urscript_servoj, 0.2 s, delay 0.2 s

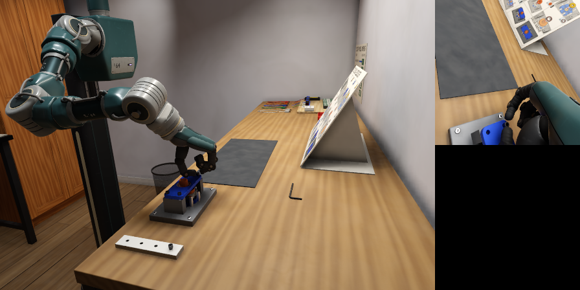R joints 28 50 -17 78 78 -71 -47, 565 -347 53, 0 0 -100, 70 72 0, 3, tips 17 34 105, 21 59 107, 6 44 69, -10 41 62, -21 41 55. Torso joints 713. Base. Camera 832 -896 318, -35 89 -30, 94 35 -6
servoj([0.4869, 0.8670, -0.2970, 1.3552, 1.3688, -1.2352, -0.8269])
rq_move(247)
set_thumb([0.017, 0.034, 0.105])
set_index([0.021, 0.059, 0.107])
set_middle([0.006, 0.044, 0.069])
set_ring([-0.010, 0.041, 0.062])
set_little([-0.021, 0.041, 0.055])
set_torso([0.713])
set_base([0.000, 0.000, 0.0000])

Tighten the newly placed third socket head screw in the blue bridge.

rq_move(255)
set_thumb([0.013, 0.040, 0.105])
set_index([0.024, 0.051, 0.106])
set_middle([0.006, 0.044, 0.068])
set_ring([-0.010, 0.041, 0.061])
set_little([-0.021, 0.041, 0.056])
set_base([0.000, 0.000, 0.0004])
